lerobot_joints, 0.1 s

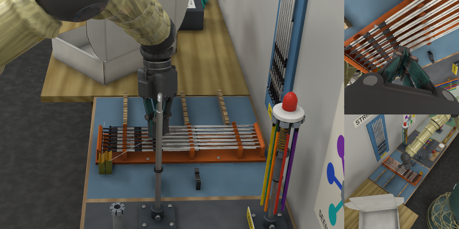R joints 130 12 50 110 -60 -66 32, 637 25 79, 2 -20 -98, 67 -73 16, 0. Torso joints 421. Camera 516 -1053 820, 12 83 -54, 99 -12 3
{"j1.pos": 130.1, "j2.pos": 12.4, "j3.pos": 50.5, "j4.pos": 109.5, "j5.pos": -60.4, "j6.pos": -66.0, "j7.pos": 32.2, "grip.pos": 0, "t1.pos": 420.9}

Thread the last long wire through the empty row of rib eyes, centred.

{"j1.pos": 129.5, "j2.pos": 12.3, "j3.pos": 53.2, "j4.pos": 111.7, "j5.pos": -61.3, "j6.pos": -64.5, "j7.pos": 27.1, "grip.pos": 0, "t1.pos": 421.6}
